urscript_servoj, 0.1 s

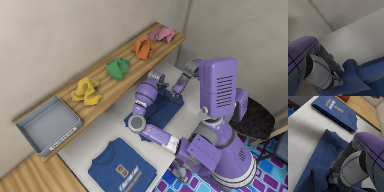R joints 97 50 -34 133 105 -90 -5, 360 -97 958, 0 0 -100, 10 100 0, 1, tips 14 34 125, 21 49 125, 4 51 127, -13 47 122. L joints 129 19 -77 94 93 -67 3, 506 -99 957, 0 0 -100, -30 95 0, 1, tips 14 -37 125, 21 -54 126, 4 -52 126, -13 -48 122. Torso joints 289. Base. Camera 160 489 1826, 36 -42 -83, -76 -65 0
servoj([1.6891, 0.8720, -0.5875, 2.3239, 1.8254, -1.5634, -0.0933]) # right
rq_move(253) # right
set_thumb([0.014, 0.034, 0.125]) # right
set_index([0.021, 0.049, 0.125]) # right
set_middle([0.004, 0.051, 0.127]) # right
set_ring([-0.013, 0.047, 0.122]) # right
servoj([2.2499, 0.3316, -1.3522, 1.6353, 1.6223, -1.1636, 0.0553]) # left
rq_move(253) # left
set_thumb([0.014, -0.037, 0.125]) # left
set_index([0.021, -0.054, 0.126]) # left
set_middle([0.004, -0.052, 0.126]) # left
set_ring([-0.013, -0.048, 0.122]) # left
set_torso([0.289])
set_base([0.000, 0.000, 0.0000])

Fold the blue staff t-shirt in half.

servoj([1.6903, 0.8711, -0.5884, 2.3239, 1.8253, -1.5644, -0.0923]) # right
rq_move(254) # right
set_thumb([0.021, 0.081, 0.099]) # right
set_index([0.018, 0.022, 0.110]) # right
set_middle([0.005, 0.035, 0.118]) # right
set_ring([-0.013, 0.047, 0.121]) # right
rq_move(255) # left
set_thumb([0.021, -0.082, 0.099]) # left
set_index([0.018, -0.025, 0.111]) # left
set_middle([0.005, -0.038, 0.118]) # left
set_base([0.000, 0.033, -0.0015])
